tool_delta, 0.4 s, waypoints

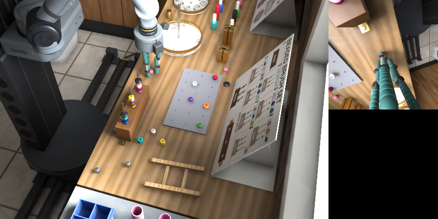R -74 1108 1067, 0 100 0, -100 0 -5, 26. Base. Camera 1122, -2 78 62, 100 2 0

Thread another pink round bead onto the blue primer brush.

R500500500500500500487
